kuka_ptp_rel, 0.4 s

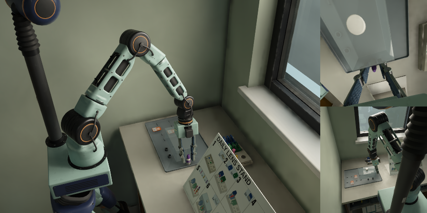R joints -28 45 -16 112 0 28 107, 465 53 42, -1 -21 -98, 100 -3 0, 34. Torso joints 385. Base. Camera 63 -978 1110, 22 79 -58, 96 -29 -4

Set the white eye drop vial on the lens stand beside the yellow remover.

PTP_REL {A1 -0.01, A2 0.17, A3 0.01, A4 -0.17, A5 0.02, A6 0.10, A7 0.03}
GRIP(12.9)
